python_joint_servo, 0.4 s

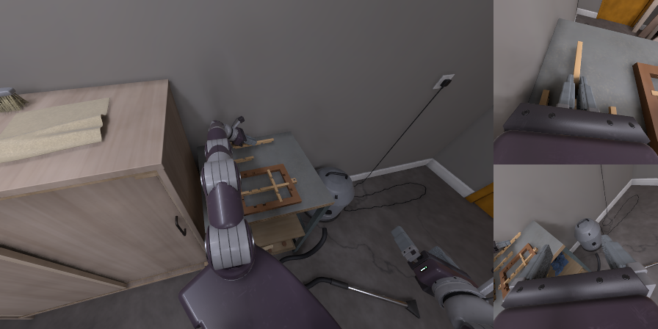R joints 13 -15 35 135 -55 -46 -141, 422 -133 1016, 79 43 -45, 35 -90 -24, 94. L joints 58 65 33 19 -120 -72 -111, 519 570 844, 73 -39 -56, -48 -88 0, 11. Torso joints 632. Base. Head 47 49. Camera -5 59 1504, 44 48 -76, 73 -68 0
right.servo_j([0.222, -0.264, 0.603, 2.362, -0.956, -0.810, -2.466])
right.gripper.move(0.094)
left.servo_j([1.007, 1.140, 0.568, 0.337, -2.095, -1.258, -1.939])
left.gripper.move(0.011)
torso.move(0.632)
base.move(0.000, 0.000, 0.000)
head.move(0.821, 0.858)

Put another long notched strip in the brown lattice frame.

right.servo_j([0.223, -0.264, 0.603, 2.362, -0.957, -0.811, -2.465])
left.servo_j([1.008, 0.639, 1.001, 0.592, -2.038, -1.173, -2.113])
left.gripper.move(0.000)
